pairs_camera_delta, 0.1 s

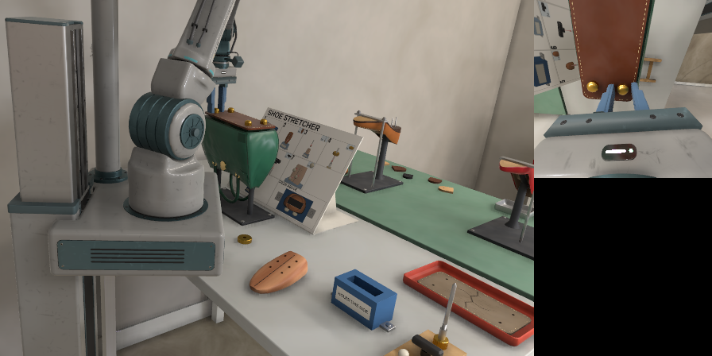R -150 -206 1387, -8 94 32, -66 20 -73, 30. Base. Camera 555, 9 -94 -32

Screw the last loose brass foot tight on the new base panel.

position x=+0 y=+0 z=+0 rotation rx=+2.7 ry=-28.7 rz=-9.8 | base forward=+0 left=+0 turn_left=+0.0
